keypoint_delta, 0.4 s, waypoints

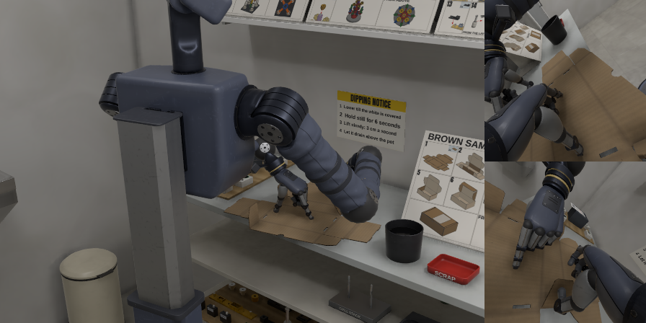R 240 837 1847, -13 98 16, -60 -21 78, 31, tips 16 15 107, 16 79 107, 6 44 74, -10 41 66, -21 39 60. L 121 866 1810, 0 100 1, -87 0 49, 73, tips 15 12 123, 15 -107 123, 6 -44 75, -10 -40 66, -22 -39 60. Base. Camera 878, -2 36 93, 100 4 0

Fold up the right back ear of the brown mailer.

R478527516497499503502501496t501501500i500500500m500499500r500500500l500500500 L499513501512500491486500505t499485504i501500499m500500500r500500500l500500500
